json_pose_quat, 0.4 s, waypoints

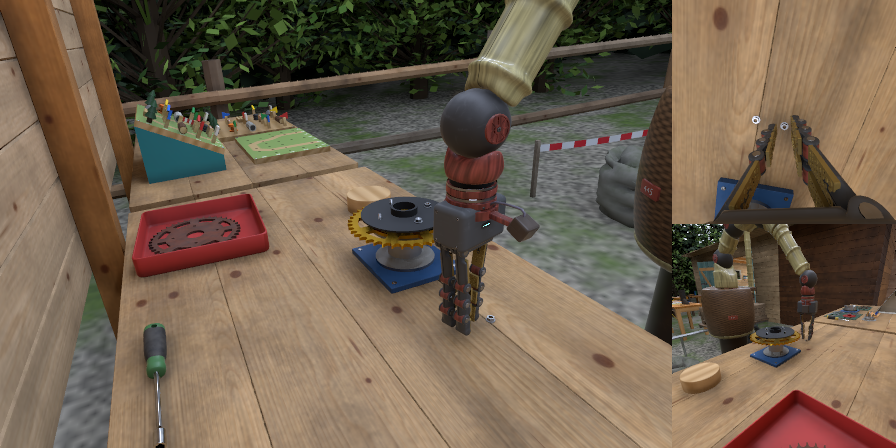R 609 327 32, 0 0 -100, 74 67 0, 23. Base. Camera 715 882 435, 12 -90 -41, -99 -10 -8
{"arm": {"position": [0.609, 0.327, 0.032], "rotation": [0.002, 0.404, 0.915, 0.000], "gripper": 0.023}, "base": [0.000, 0.000, 0.000]}

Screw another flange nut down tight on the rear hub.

{"arm": {"position": [0.609, 0.327, 0.019], "rotation": [0.003, 0.404, 0.915, 0.001]}}
